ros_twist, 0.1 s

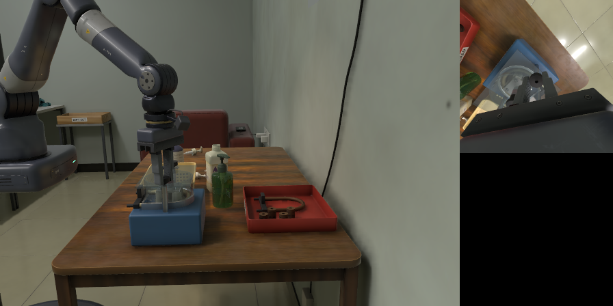R 513 -234 170, 0 0 -100, -50 -87 0, 26. Base. Camera 650 -1049 414, 2 97 -23, 100 -3 -2

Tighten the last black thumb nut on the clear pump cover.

twist: {linear: {x: 0.000, y: 0.000, z: 0.000}, angular: {x: 0.00, y: 0.00, z: -2.01}}
gripper: {position: 0.000}
cmd_vel: {linear: {x: 0.000, y: 0.000}, angular: {z: 0.00}}
